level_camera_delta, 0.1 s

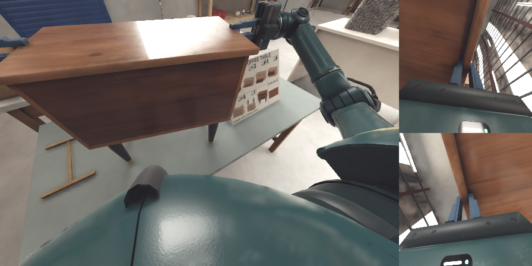R 99 131 472, -96 2 -29, 2 100 3, 16. L -395 126 337, 96 3 28, 3 -100 -1, 16. Base. Head -17 52. Camera 580, 0 79 61, 100 0 0

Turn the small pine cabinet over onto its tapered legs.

R499489494498500501484 L505487495499500497485 E500500
